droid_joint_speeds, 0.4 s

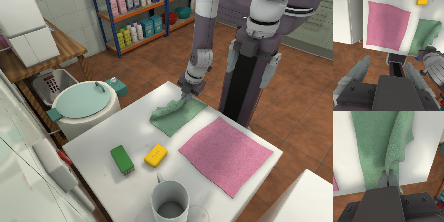R joints -36 65 21 74 -27 29 49, 423 15 51, 5 -23 -97, 21 -95 24, 8. L joints 8 20 18 106 0 36 -8, 426 242 292, 0 0 -100, 0 -100 0, 94. Torso joints 892. Camera 902 435 637, -46 -52 -72, -73 69 -4

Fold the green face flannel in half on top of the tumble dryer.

[-0.04, 0.15, -0.04, -0.14, 0.04, 0.04, 0.00, 0.49, 0.00, 0.00, 0.00, 0.00, 0.00, 0.00, 0.00, 0.00, 0.000]
